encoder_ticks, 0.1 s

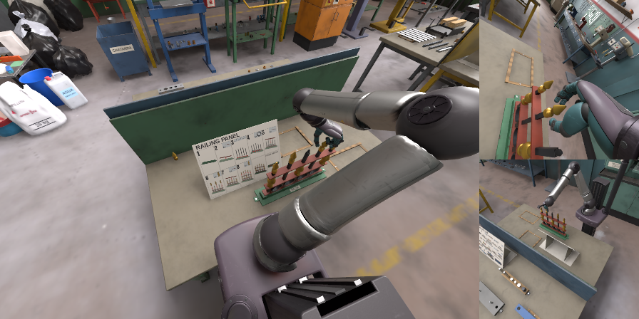R joints 81 35 63 108 106 -85 -60, 335 -338 302, -14 -6 -99, -39 -91 11, 35, tips 15 22 124, 24 72 125, 6 72 125, -10 40 66, -21 39 60. Torso joints 728. Base. Head -18 55. Camera 10 129 843, 54 -18 -82, -31 -95 0
2970,2442,2760,3276,3252,1085,1370,35,15,22,124,24,72,125,6,72,125,-10,40,66,-21,39,60,728,0,0,2048,1842,2674

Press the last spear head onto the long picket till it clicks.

2989,2395,2801,3257,3295,1077,1319,35,15,22,124,24,72,125,6,72,125,-10,40,65,-21,39,60,728,0,0,2048,1842,2674
